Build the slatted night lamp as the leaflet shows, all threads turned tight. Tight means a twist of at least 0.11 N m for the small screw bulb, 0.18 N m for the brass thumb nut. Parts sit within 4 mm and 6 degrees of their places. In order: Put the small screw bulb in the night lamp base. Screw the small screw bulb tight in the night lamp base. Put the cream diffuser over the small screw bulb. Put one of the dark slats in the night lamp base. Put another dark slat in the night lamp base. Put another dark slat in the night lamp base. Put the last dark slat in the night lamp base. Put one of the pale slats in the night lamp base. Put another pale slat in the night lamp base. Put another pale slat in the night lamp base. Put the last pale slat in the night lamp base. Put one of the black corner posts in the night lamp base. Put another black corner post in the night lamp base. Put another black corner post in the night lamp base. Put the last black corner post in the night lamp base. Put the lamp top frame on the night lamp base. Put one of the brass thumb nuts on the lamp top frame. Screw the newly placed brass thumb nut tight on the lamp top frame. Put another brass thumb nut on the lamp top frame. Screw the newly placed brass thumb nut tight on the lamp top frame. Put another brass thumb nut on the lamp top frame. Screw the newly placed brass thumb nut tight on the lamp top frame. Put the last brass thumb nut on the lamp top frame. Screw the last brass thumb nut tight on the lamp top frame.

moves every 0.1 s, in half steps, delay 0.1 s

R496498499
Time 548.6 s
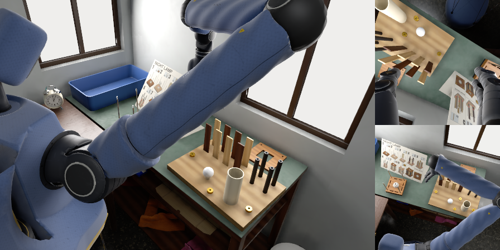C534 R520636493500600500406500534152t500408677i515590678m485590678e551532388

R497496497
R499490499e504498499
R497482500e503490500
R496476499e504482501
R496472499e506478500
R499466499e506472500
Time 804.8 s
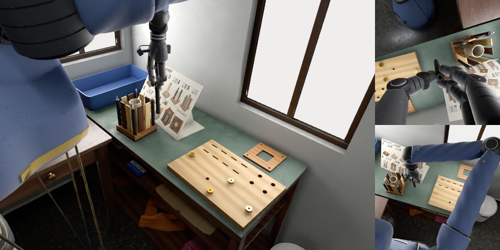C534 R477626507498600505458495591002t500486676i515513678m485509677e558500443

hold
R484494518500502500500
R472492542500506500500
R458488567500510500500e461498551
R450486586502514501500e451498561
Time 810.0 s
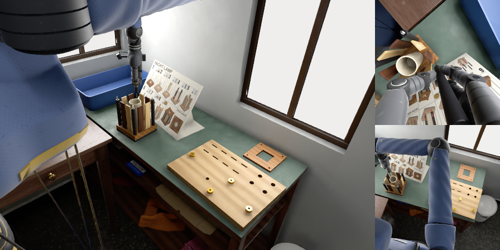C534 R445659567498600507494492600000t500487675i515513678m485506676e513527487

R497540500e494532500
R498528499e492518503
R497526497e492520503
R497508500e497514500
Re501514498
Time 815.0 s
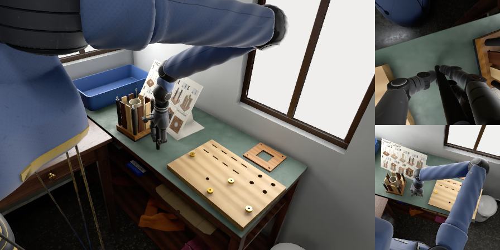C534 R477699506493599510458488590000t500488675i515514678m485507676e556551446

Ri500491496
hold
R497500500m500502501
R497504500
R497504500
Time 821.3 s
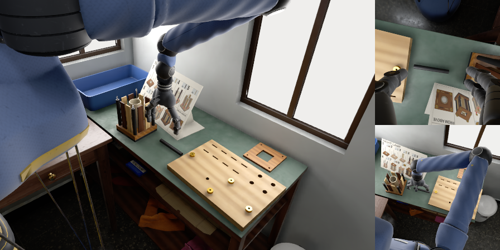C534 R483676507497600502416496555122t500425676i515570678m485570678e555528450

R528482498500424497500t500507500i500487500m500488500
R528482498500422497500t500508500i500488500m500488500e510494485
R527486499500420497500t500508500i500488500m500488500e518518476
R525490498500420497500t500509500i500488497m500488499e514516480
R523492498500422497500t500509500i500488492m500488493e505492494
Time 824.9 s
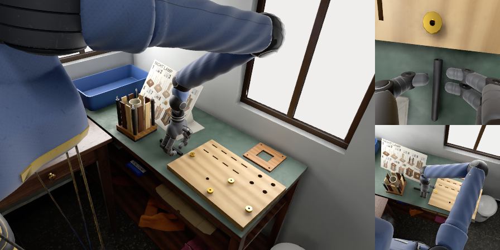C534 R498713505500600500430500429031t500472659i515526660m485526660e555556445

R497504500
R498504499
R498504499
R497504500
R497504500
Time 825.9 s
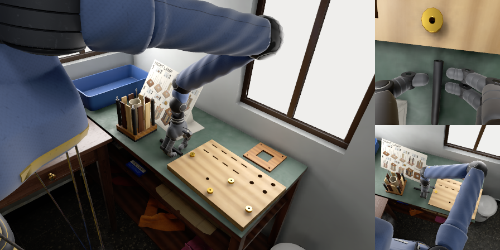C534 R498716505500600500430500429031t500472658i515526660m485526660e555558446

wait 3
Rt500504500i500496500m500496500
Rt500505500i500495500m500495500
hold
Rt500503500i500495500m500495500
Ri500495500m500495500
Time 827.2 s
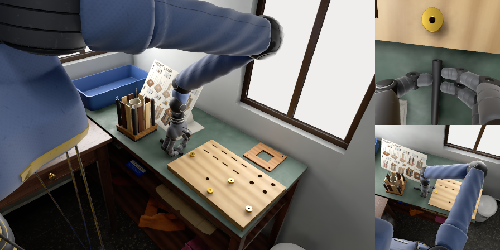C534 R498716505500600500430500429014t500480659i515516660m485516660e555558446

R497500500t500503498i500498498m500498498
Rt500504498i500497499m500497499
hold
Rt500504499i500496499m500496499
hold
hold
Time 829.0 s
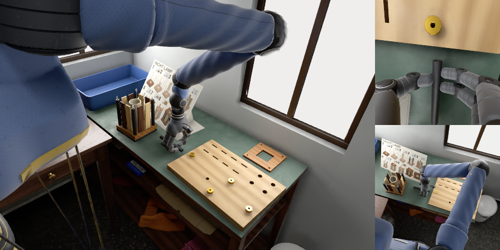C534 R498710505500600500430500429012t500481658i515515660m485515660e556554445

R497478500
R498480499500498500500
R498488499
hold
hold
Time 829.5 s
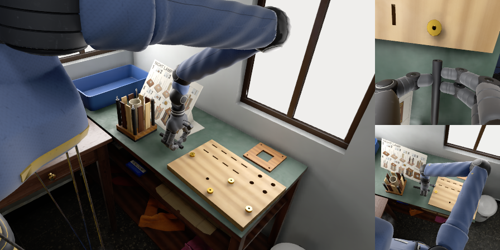C534 R498706505500600500430500428012t500481658i515515660m485515660e557552444

R497470500
R496438499e511458496
R497410500e515436495
R497394497
R498384499
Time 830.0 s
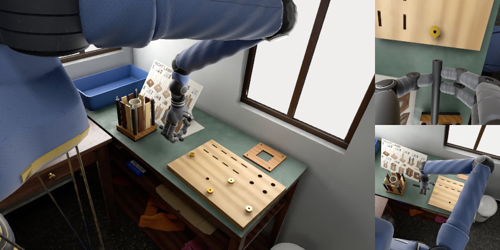C534 R498692505500600501430501428012t500481658i515515660m485515660e559543443

R497386500
R497386500
R497384500e509422487
R497384500e505420485
R496386502e502424486
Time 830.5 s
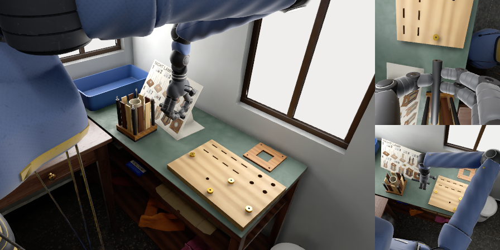C534 R498657505500600501430501428012t500481658i515515660m485515660e564518437

R497388497e505434478
R499386502499502502500e505430475
R504418498499508507500
R510448495501516514500
R512472495505522522500
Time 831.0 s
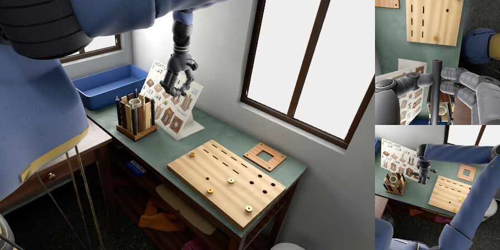C534 R499635505497600501427499431012t500481658i515515660m485515660e566505431

R512488492505524525500
R512496492506526526500
R511498493506528526500
R511498493506528526500
R511498493506526526500
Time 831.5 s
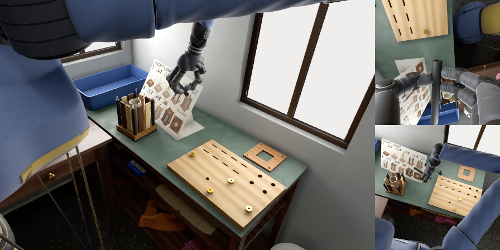C534 R502633503475596510415483450012t500481658i515515660m485515660e576512410

R511500491506526526500
R512498492506526526500e524536413
R512498492503526527500
R512500492502528525500
R511502491499528526500
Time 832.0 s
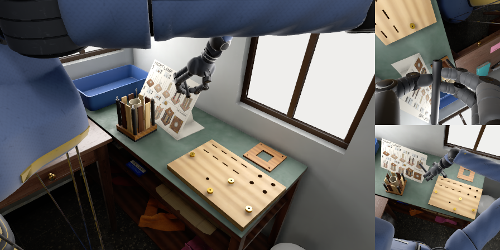C534 R506633501456587523411462474012t500481658i515515660m485515660e583524385

R512500492499526526500
R511498493501526527500t500506498i500494497m500494497
R511498493501528527500
R511500491499528526500
R511500491500526524500
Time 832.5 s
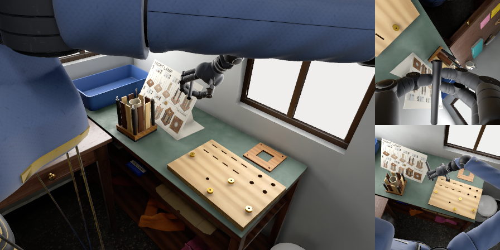C534 R509633500444576534418443495012t500481658i515515660m485515660e585532371

R509498492501526527500
R509500492499528528500
R509500492498528527500e495524441
R508500491498526527500
R509498492498524527500
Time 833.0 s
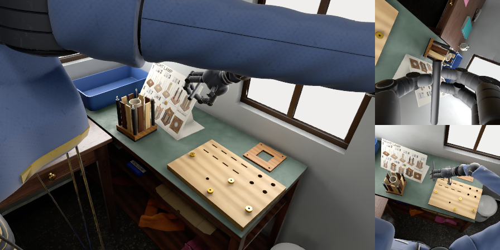C534 R512633498438562548436425515012t500481658i515515660m485515660e584540356

R508500491498524524500
R504498495498514514500
R498498499500506506500
hold
hold
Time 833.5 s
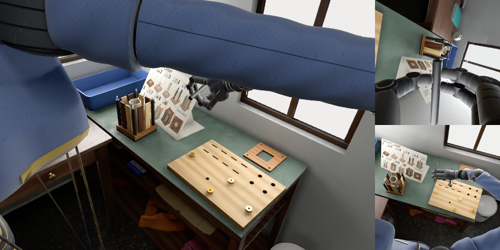C534 R514633497437554556450417524012t500481658i515515660m485515660e583544347

R501498496498510511500
R507498492496520523500
R509500489496526526500
R509498489498526527500
R509498492498526527500
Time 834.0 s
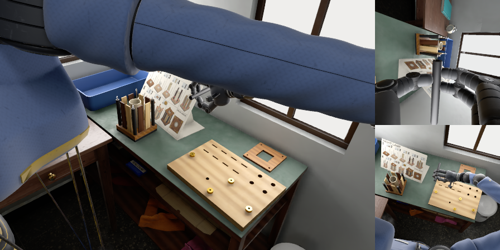C534 R516633496438546563468411533012t500481658i515515660m485515660e582547341

R508500494497526529500
R507500492497524529500
R507500492498524527500
R507500492498524527500
R508498491497524529500e491514474
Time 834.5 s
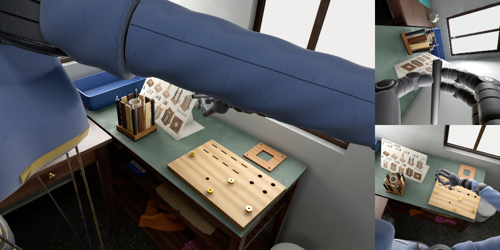C534 R519633495444532577504409540012t500481658i515515660m485515660e579553331

R508498491498524530500e493510478
R507498492498524530500
R507500492497524529500
R507500492497524529500
R507500492499524528500
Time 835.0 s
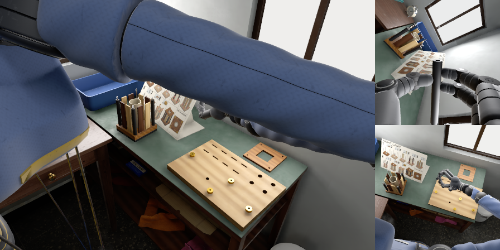C534 R523633493455521587537416539012t500481658i515515660m485515660e577556325

R507498492499524528500
R507498492499524528500
R507498492501524530500
R508498494502524528500
R507498492502524528500
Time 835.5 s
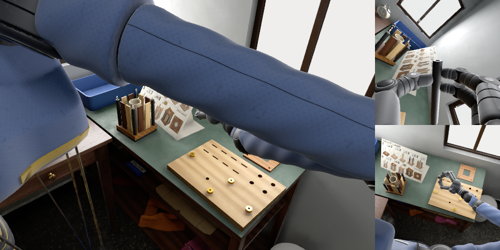C534 R525633491469512594564429530012t500481658i515515660m485515660e575560322

R507500492501524530500
R505500494501524530500
R505498494501524530500
R507498492501522527500
R507498492502522528500
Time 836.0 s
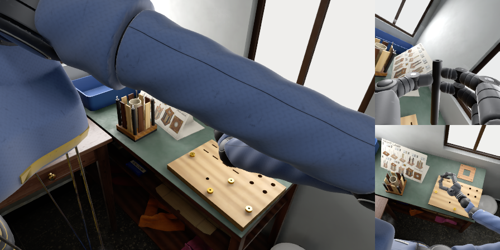C534 R529634490488506599586450513012t500481658i515515660m485515660e573566321

R507498495505524528500e495526509
R507498495508524528500
R508498494508524528500
R507500492508524528500
R507498492508524528500
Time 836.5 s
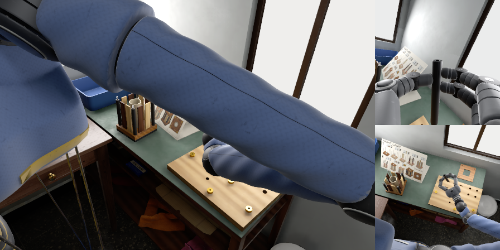C534 R533634488510501599597478490012t500481658i515515660m485515660e570575323

R505496494508524528500
R505496497506524526500
R503498497506518521500
R503498497504514514500
R500498497502508507500
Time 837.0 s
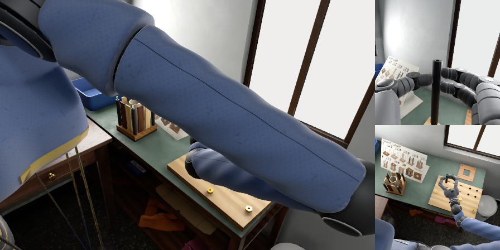C534 R535633486527500596596499473012t500481658i515515660m485515660e568583325

hold
hold
hold
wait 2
R496496502
hold
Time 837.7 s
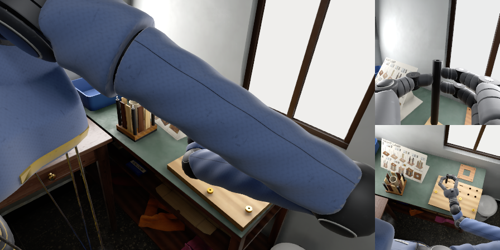C534 R535634486529500596596501471012t500481658i515515660m485515660e567585326

hold
hold
R497516497
R498538496e496512507
R498548496e494518510
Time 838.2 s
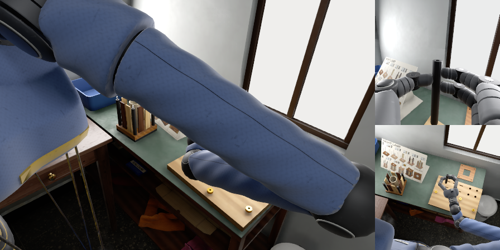C534 R535636486529500596596501471012t500481658i515515660m485515660e567586326

R498550499e491522511
R496552499e491524511
R496552499
R497550500
R497548500
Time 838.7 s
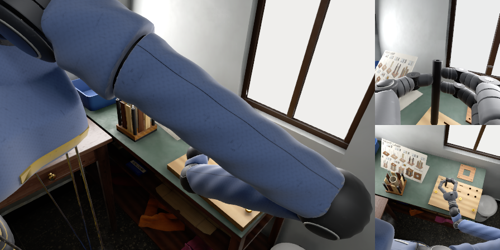C534 R535651486529500596596501471012t500481658i515515660m485515660e564592330

R497552497
R496552499e488524514
R497550500e489524516
R498550499e488524514
R497550500
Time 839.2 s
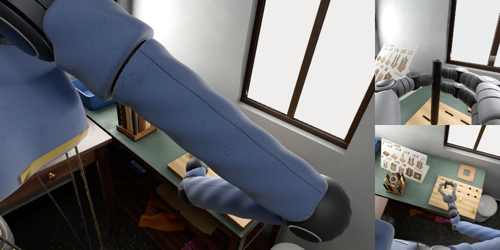C534 R535665486529500596596501471012t500481658i515515660m485515660e561600333

R497550500
R497544500
R497536500
R498520499
hold
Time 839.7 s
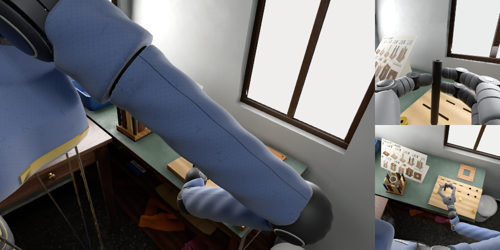C534 R535678486529499596596501471012t500481658i515515660m485515660e556608336

hold
R496502499
R494508500
hold
hold
hold
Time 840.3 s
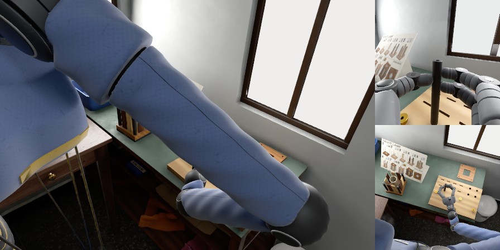C534 R535680486529500596596501471012t500481658i515515660m485515660e556609337

hold
hold
R498498499
hold
R498498499502500501500
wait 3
R497498500
R497500500e503498505
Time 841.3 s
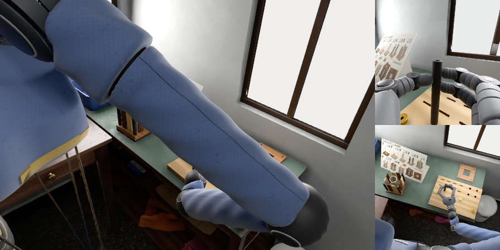C534 R535680486529499596596502471012t500481658i515515660m485515660e556609336

R498502499
R498504499
hold
R497502500
R497502500
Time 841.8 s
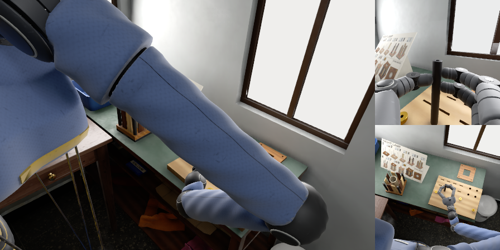C534 R535681486529499596596502471012t500481658i515515660m485515660e556609338

R497504500
R498502499
R497496500
hold
hold
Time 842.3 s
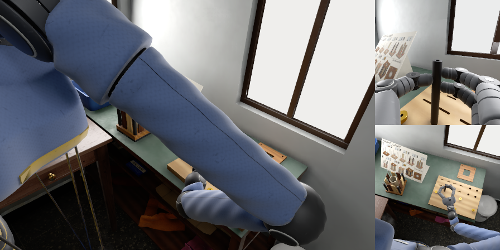C534 R535682486529500596596502471012t500481658i515515660m485515660e555610338

R498498499
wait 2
Ri500495498
Rt500503499i500497499m500497499
Rt500499500i500500501m500501500
Rt500498500i500502500m500502500
Rt500497500i500503500m500503500
Rt500497500i500504499m500504500
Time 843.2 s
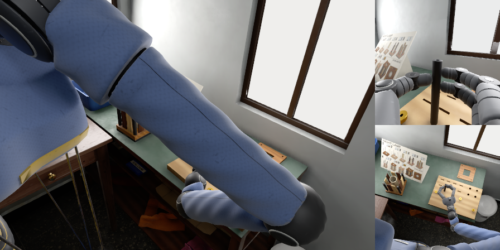C534 R535682486529500596596502471015t500479659i515516661m485516660e555610338

Rt500494500i500508500m500508500
Rt500496500
Ri500505500
hold
hold
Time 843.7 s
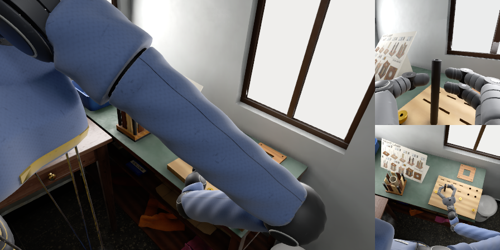C534 R535682486529499596596502471029t500473659i515524660m485525660e555610338

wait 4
R494496492
R491496479
R489498472
R489498472
R491498479
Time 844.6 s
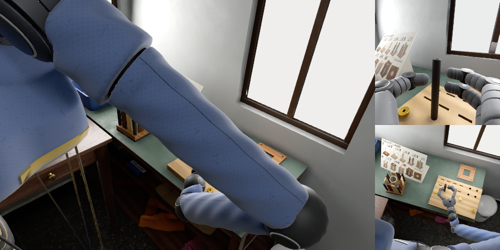C534 R534682483529500596596502471029t500473659i515525660m485525660e555609335

hold
hold
hold
hold
R497468500
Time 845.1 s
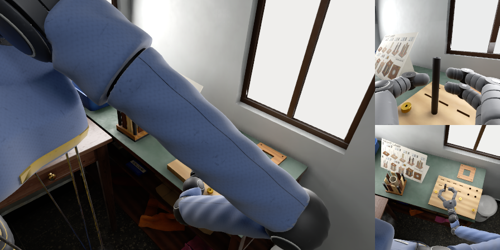C534 R533682480529500596596502471029t500473659i515525660m485525660e555609334

R497438500e522464487
R498412499e530448481
R496396499e531442474
R497386500e530438471
R497386500e529438472
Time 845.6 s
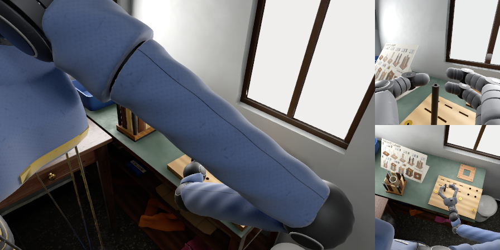C534 R533662480529500596596502471029t500473659i515525660m485525660e560600330

R497396500500496497500e526436472
R497414500498492493500e525434471
R500448500495482485500
R501478498491474479500
R501492498490472478500
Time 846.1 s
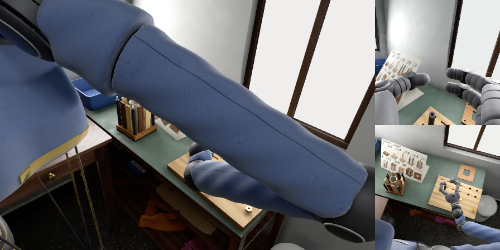C534 R533641480521502598598493479029t500473659i515525660m485525660e567583323

R503496500490472478500
R503498500488470477500
R503498500490470475500
R501496498490472475500
R500496500490472475500
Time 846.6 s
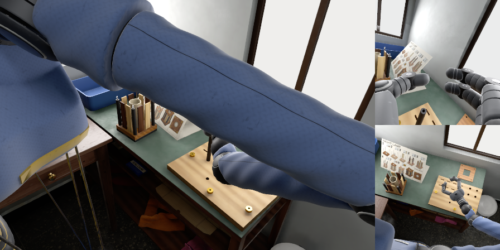C534 R534641480497509600596471505029t500473659i515525660m485525660e571567316

R503498500490472475500
R503498500490472475500
R503496500490472475500
R502496501490472475500
R502496501490472475500
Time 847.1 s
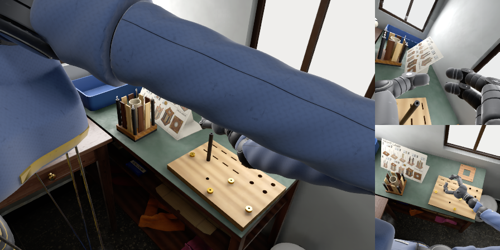C534 R534641480476521595582452531029t500473659i515525660m485525660e572557313

R502496501491472474500
R500496503491474474500
R500496503491474474500
R500494503491474474500
R499494502491476477500
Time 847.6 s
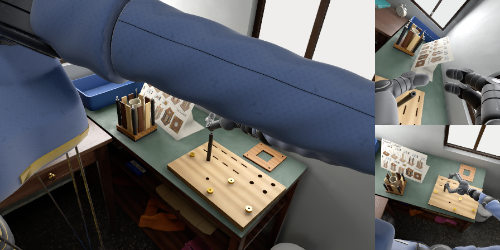C534 R535641481461535585558438552029t500473659i515525660m485525660e574551314

R497496500493484486500
hold
hold
R497496500498500499500
hold
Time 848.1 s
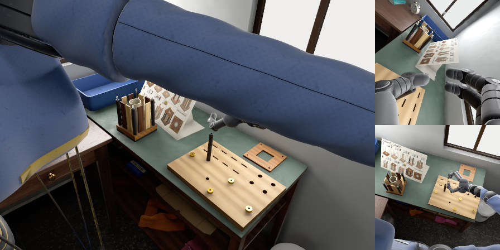C534 R535641481456542580548435560029t500473659i515525660m485525660e575549316

hold
hold
hold
R497498500496490489500e507488511
R499496502494478479500
R500492506494474474500
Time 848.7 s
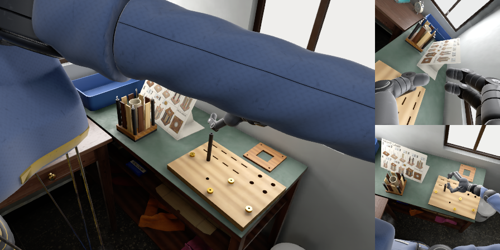C534 R535641481455545577541434563029t500473659i515525660m485525660e575548317

R500494503489474472500
R499494502489474472500
R497494500489476472500
R496494502489476472500
R497494503488474474500
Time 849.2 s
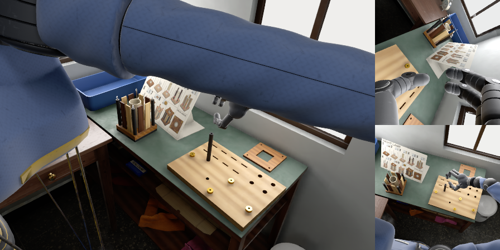C534 R536640481452564560504434575029t500473659i515525660m485525660e579544326

R496494505488474474500
R496494505488476474500
R496494502488476474500
R496494502487476473500
R496496505487478473500e512480566
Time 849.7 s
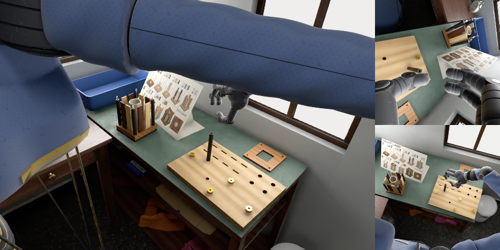C534 R536640481458580542472444578029t500473659i515525660m485525660e582541340

R496496505485476471500
R495496503485476471500
R495496503485478471500
R495496503484478473500
R495496503481478473500
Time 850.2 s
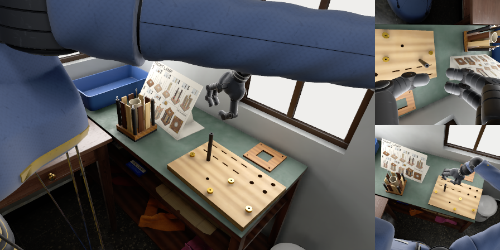C534 R536640482473593524444464575029t500473659i515525660m485525660e585536359

R495496503481480473500e501474588
R495496503482482472500
R495496503482482472500
R493496502481482473500
R492498503484486479500
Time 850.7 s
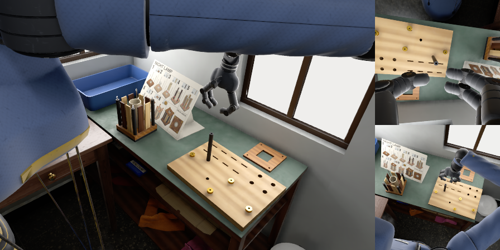C534 R536640482491599507427489567029t500473659i515525660m485525660e584531377

R493498502489490485500e492456559
R496498499
R498494499498498496500
hold
hold
